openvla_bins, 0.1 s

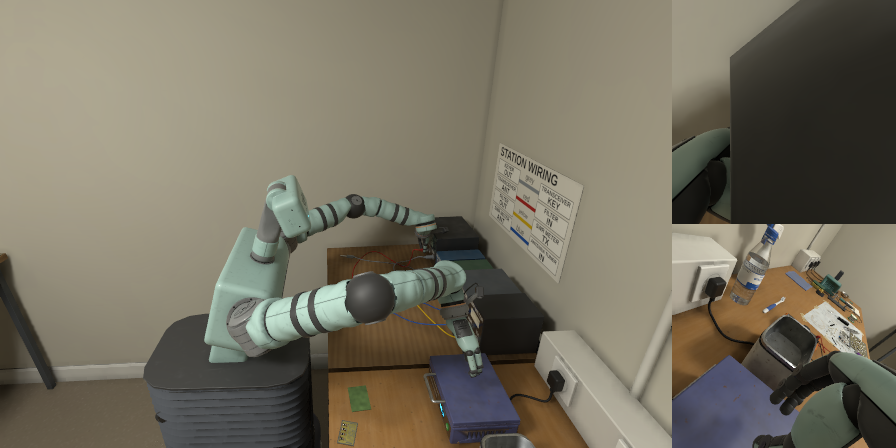R 313 326 858, 21 89 41, 3 42 -91, 28, tips 13 18 104, 20 59 106, 6 59 105. L 378 107 1585, 19 88 43, 12 42 -90, 8, tips 10 -29 104, 20 -48 106, 6 -51 105. Base. Camera 822, -4 -91 -42

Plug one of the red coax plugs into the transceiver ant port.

128 128 128 128 128 128 89 128 128 128 128 128 128 128 128 128 128 128 128 128 128 128 0 128 130 129 128 128 128 128 128 128 128 128 128
